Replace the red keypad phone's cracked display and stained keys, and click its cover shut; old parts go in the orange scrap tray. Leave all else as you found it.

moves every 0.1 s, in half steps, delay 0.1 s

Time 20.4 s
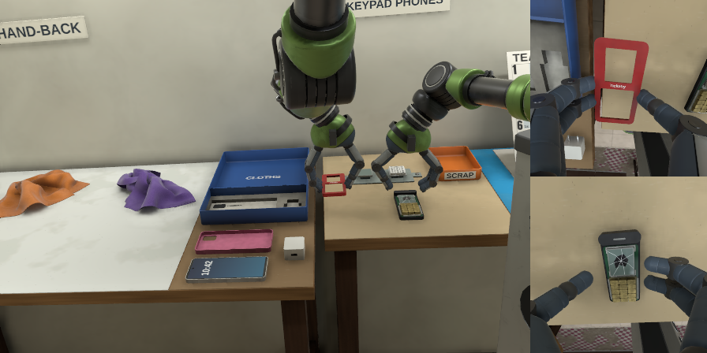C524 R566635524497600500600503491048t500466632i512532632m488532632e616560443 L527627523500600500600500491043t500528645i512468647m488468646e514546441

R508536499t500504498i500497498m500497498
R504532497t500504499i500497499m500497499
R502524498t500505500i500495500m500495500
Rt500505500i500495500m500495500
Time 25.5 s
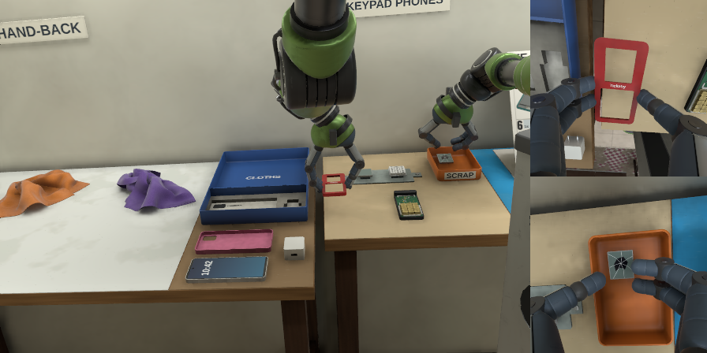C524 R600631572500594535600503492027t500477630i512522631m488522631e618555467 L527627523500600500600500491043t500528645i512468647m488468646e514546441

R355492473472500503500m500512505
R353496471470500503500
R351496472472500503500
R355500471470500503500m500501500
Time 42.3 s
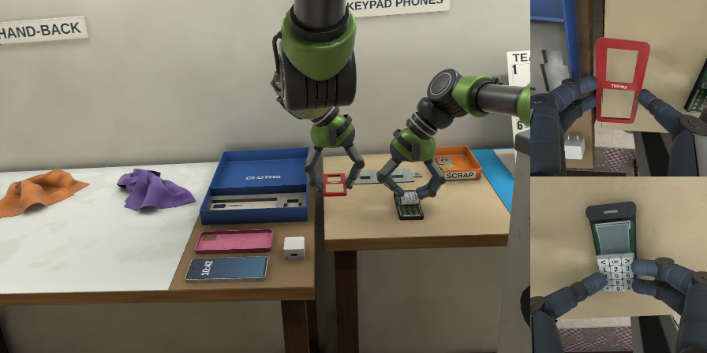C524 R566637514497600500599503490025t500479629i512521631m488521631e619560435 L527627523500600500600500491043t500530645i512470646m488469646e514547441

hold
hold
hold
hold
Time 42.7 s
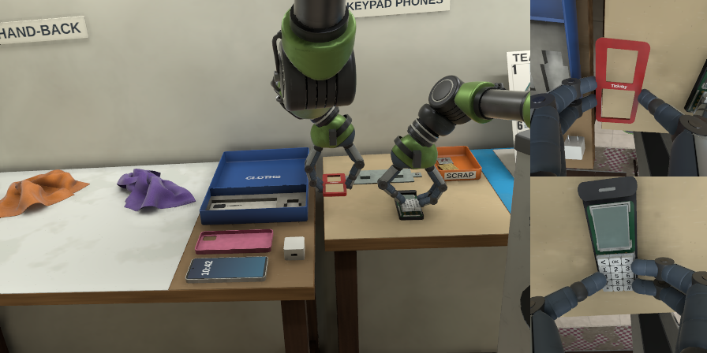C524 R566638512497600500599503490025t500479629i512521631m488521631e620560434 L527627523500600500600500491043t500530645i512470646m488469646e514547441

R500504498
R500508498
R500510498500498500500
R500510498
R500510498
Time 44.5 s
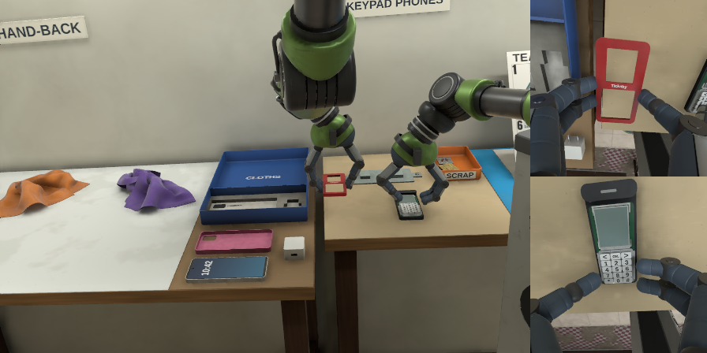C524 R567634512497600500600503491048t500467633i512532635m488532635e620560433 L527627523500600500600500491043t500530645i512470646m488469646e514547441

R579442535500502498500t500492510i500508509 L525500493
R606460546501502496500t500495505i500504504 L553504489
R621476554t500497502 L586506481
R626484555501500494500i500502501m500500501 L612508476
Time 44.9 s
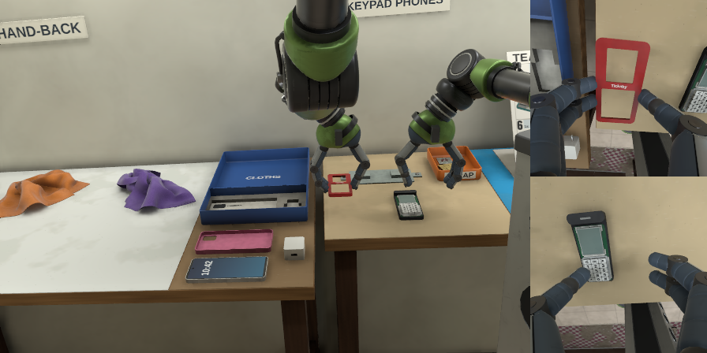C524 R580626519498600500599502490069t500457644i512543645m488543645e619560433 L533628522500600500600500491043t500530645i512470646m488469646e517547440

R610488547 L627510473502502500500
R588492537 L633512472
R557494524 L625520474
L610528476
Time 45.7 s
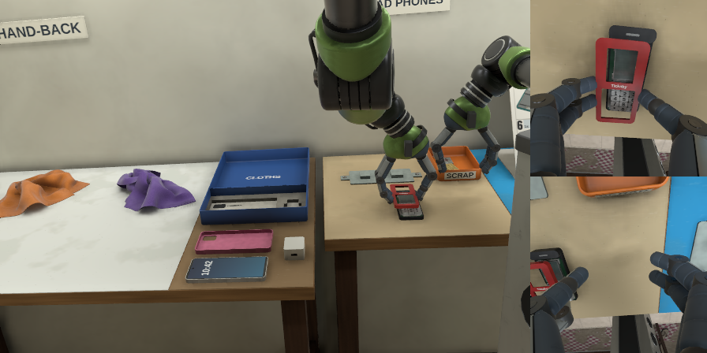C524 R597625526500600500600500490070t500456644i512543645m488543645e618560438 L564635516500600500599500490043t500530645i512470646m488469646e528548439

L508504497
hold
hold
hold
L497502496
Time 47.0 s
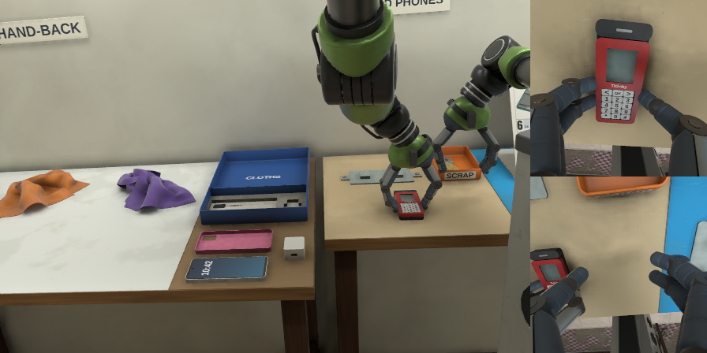C524 R597625526500600500600500490070t500456644i512543645m488543645e617560438 L566639515500600501599500490043t500530645i512469646m488469646e529546441

L497514496
L497516496
L497520496
hold
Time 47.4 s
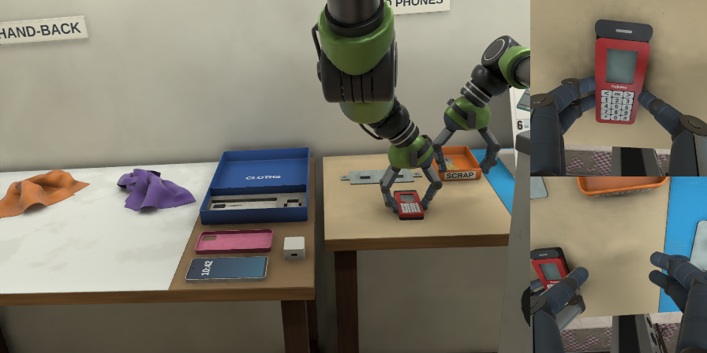C524 R597625526500600500600500490070t500456644i512543645m488543645e618560438 L566639515500600501599500490043t500530645i512469646m488469646e529546441

Lt500463482i500530491m500530490
hold
hold
hold
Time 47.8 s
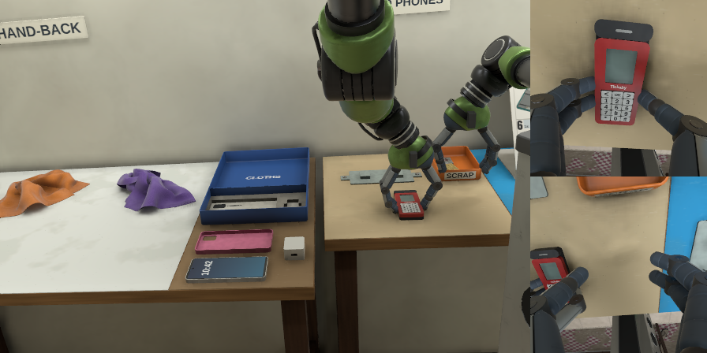C524 R597625526500600501600500490070t500456644i512543645m488543645e617560439 L566640515500600501599500490043t500529644i512469646m488469646e530545442

L497506496t500481494i500516497m500516497
L497498496t500500501i500501500m500501500
L497496496t500502500i500499500m500499500
L497496496t500502500i500498500m500498500
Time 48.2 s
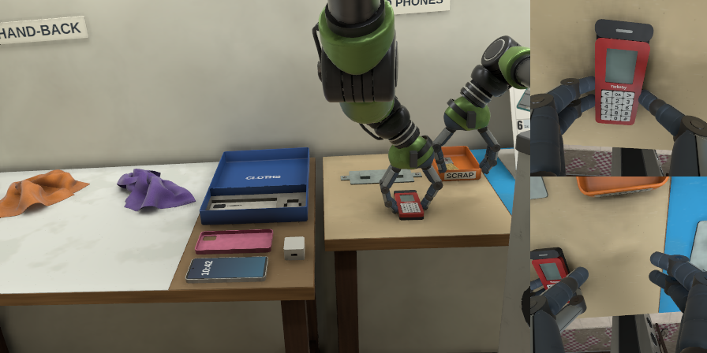C524 R597625526500600500600500490070t500456644i512543645m488543645e618560439 L566639515500600501599500490047t500531645i512468646m488468646e529546441

L499492496t500503500i500497500m500497500
L499484496t500508500i500492500m500492500
R499498496 L499466496t500518501i500485501m500485501
L495448497t500515501i500487501m500487501
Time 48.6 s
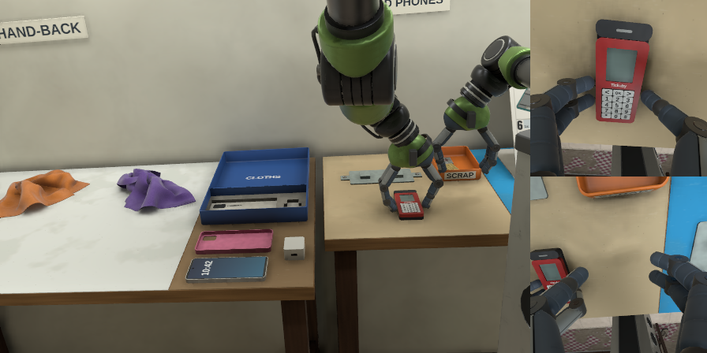C524 R597625526500600500600500490070t500456644i512543645m488543645e618560438 L566637515500600501599500490062t500540645i512460646m488460646e529547440

L483430497i500492500
L465420500t500503500
L437426499
L413438501
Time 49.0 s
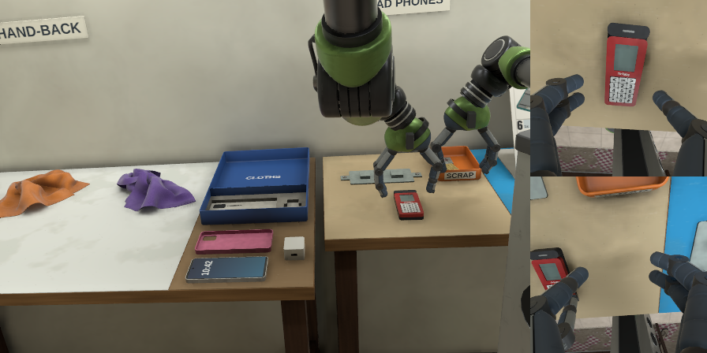C524 R597625526500600500600500490070t500456644i512543645m488543645e618560438 L563628515500600501599500490079t500549645i512453647m488452647e527549436

L411456500
L423470500
L449484499
hold
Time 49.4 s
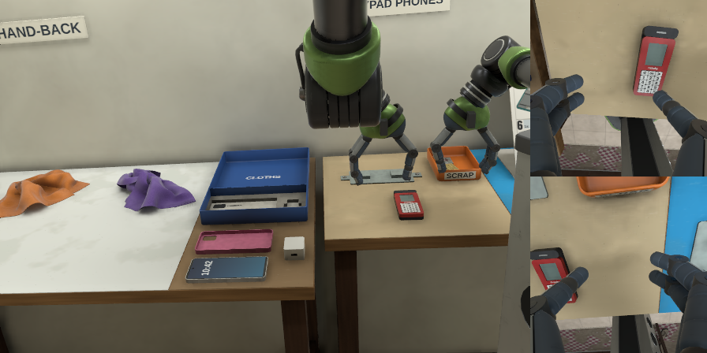C524 R597625526500600500600500490070t500456644i512543645m488543645e618560438 L549621516501600501600500490080t500549645i512452646m488452647e522552432

hold
hold
hold
hold
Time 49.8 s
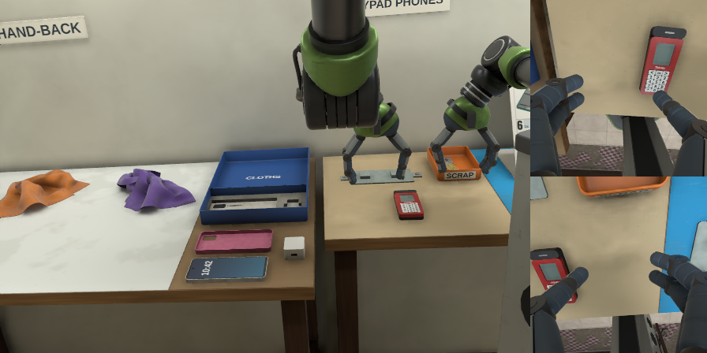C524 R597625526500600500600500490070t500456644i512543645m488543645e618560438 L548621516500600501599500490080t500549645i512452646m488452647e521552432

hold
hold
hold
hold
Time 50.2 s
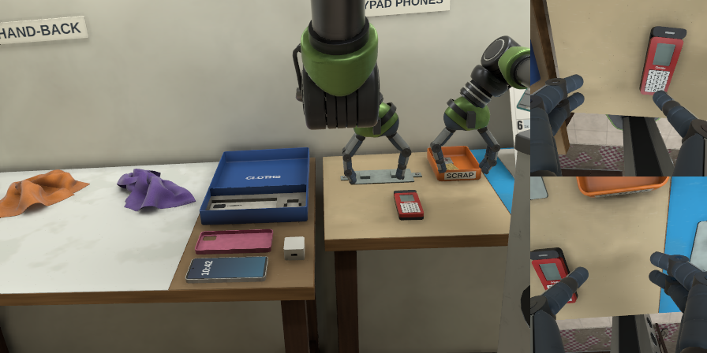C524 R597625526500600500600500490070t500456644i512543645m488543645e618560438 L548621516500600501599500490080t500549645i512452646m488452647e521552432

hold
hold
hold
hold
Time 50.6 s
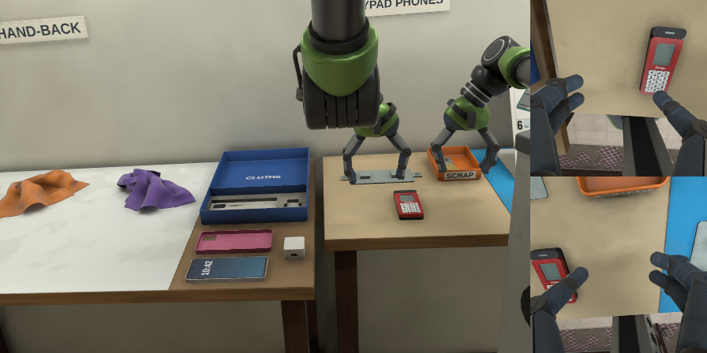C524 R597625526500600500600500490070t500456644i512543645m488543645e617560438 L548621516500600501599500490080t500549645i512452646m488452647e521551432

done
